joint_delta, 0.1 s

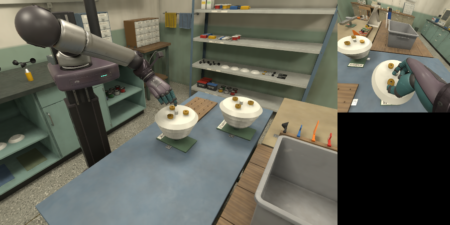R joints 20 74 68 128 38 -64 -40, 418 284 188, 5 42 -90, 100 -4 4, 20, tips 15 22 125, 15 72 126, 7 43 74, -10 40 66, -22 39 60. Torso joints 832. Base. Camera 1017 -152 577, -70 49 -51, 59 81 -3

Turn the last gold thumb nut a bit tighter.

R546466499479510649394499t500500500i500500500m500500500l500500500 B500500500
